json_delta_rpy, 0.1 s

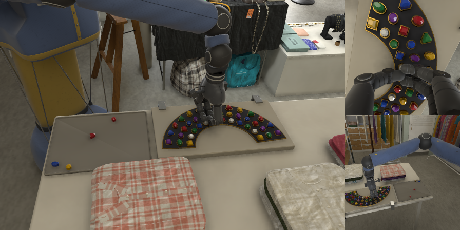R 890 122 17, -1 0 -100, -93 37 1, 0, tips 0 -6 156, 15 5 158, -15 5 158. Base. Camera 1339 -530 725, -52 54 -66, 70 71 3

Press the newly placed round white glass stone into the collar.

{"arm": {"position": {"x": 0.1, "y": 0.3, "z": -4.8}}}
